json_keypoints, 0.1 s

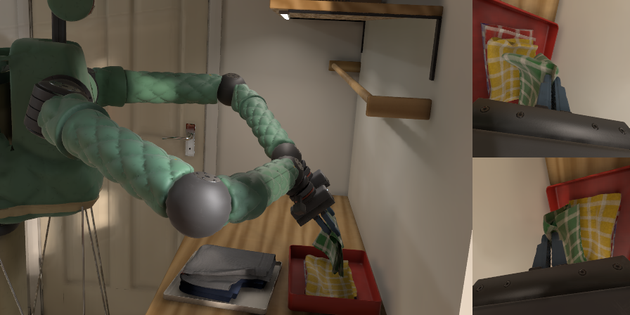R 787 -320 997, 63 -17 -76, -73 19 -65, 5. L 830 -163 998, 63 -16 -76, 73 -20 65, 4. Base. Camera 250 -1641 1529, 19 95 -23, 98 -18 5
{"right": {"points": [711.6, -299.6, 1088.3, 796.1, -322.3, 1005.2, 778.0, -317.6, 989.2]}, "left": {"points": [754.3, -144.1, 1089.1, 838.9, -165.5, 1005.8, 821.6, -160.8, 990.4]}, "base": [0.0, 0.0, 0.000]}

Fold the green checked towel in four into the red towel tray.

{"right": {"points": [715.2, -304.8, 1084.4, 802.0, -329.2, 1004.1, 783.3, -324.0, 986.5]}, "left": {"points": [758.7, -149.2, 1084.9, 845.6, -172.5, 1004.4, 827.0, -167.2, 987.0]}}
